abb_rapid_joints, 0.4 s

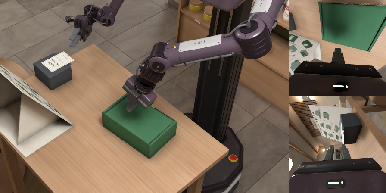R joints -7 36 -32 24 73 73 9, 345 -489 102, 93 38 -2, -2 -1 -100, 25. L joints 83 21 -112 85 -44 -5 153, 519 -7 170, 17 -31 -94, 1 95 -31, 0. Torso joints 922. Base. Camera 1365 726 1385, -55 -43 -72, -64 76 3
T_ROB_R: MoveAbsJ [-7.5,35.8,-31.9,23.5,73.4,73.0,9.1], vmax, fine, tool0;
T_ROB_R: g_MoveTo 25.5;
T_ROB_L: MoveAbsJ [82.7,20.7,-112.1,84.7,-44.1,-5.2,153.5], vmax, fine, tool0;
T_ROB_L: g_MoveTo 0.0;
Set_torso [922.0];
Set_base [0.0,0.0,0.0];

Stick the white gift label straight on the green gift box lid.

T_ROB_R: MoveAbsJ [-1.7,30.8,-23.7,16.3,54.9,83.7,-7.9], vmax, fine, tool0;
T_ROB_L: MoveAbsJ [82.8,20.8,-112.1,84.9,-44.1,-5.4,153.6], vmax, fine, tool0;
Set_base [0.0,0.1,0.0];
